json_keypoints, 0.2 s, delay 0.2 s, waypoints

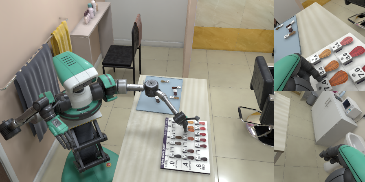R 502 -206 1171, 1 1 -100, 92 38 1, 96, tips 15 -12 123, 21 106 124, 4 106 125, -13 107 122, -28 104 102. L 530 553 891, 11 14 -99, 78 -62 0, 12, tips 17 -27 125, 16 -62 126, 7 -45 63, -10 -43 56, -22 -42 51. Base. Camera 1506 -322 2191, -70 37 -61, 48 88 -2
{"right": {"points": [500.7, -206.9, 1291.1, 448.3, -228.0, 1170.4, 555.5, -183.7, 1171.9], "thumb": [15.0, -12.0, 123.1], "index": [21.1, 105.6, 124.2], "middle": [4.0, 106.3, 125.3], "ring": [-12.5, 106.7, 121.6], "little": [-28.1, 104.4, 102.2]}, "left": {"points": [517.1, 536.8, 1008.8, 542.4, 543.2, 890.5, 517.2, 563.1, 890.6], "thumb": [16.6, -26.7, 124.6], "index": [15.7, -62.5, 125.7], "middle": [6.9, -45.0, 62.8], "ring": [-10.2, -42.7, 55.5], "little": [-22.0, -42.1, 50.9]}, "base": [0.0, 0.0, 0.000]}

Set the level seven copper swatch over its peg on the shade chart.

{"right": {"points": [500.8, -206.0, 1291.5, 448.4, -226.9, 1170.7, 555.7, -183.0, 1172.2], "thumb": [14.9, -12.0, 123.1]}, "left": {"points": [514.4, 533.9, 999.7, 536.3, 543.9, 881.7, 521.5, 557.3, 881.8], "thumb": [17.2, -40.6, 121.4], "index": [17.6, -48.8, 121.5], "middle": [6.9, -45.1, 62.7], "ring": [-10.3, -43.0, 55.2], "little": [-21.6, -42.1, 50.9]}, "base": [0.1, 0.0, 0.000]}
